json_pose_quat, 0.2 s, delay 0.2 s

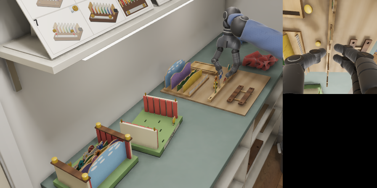R 449 -878 901, 15 20 -97, -70 71 4, 18, tips 0 -21 176, 15 19 178, -15 19 178. Base. Camera 1037 319 1595, -12 -84 -52, -98 19 -7
{"arm": {"position": [0.449, -0.878, 0.901], "rotation": [0.107, -0.373, 0.919, 0.065], "gripper": 0.018, "thumb": [0.000, -0.021, 0.176], "index": [0.015, 0.019, 0.178], "middle": [-0.015, 0.019, 0.178]}, "base": [0.000, 0.000, 0.000]}

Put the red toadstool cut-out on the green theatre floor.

{"arm": {"position": [0.449, -0.878, 0.884], "rotation": [0.109, -0.369, 0.921, 0.061], "middle": [-0.015, 0.020, 0.178]}}
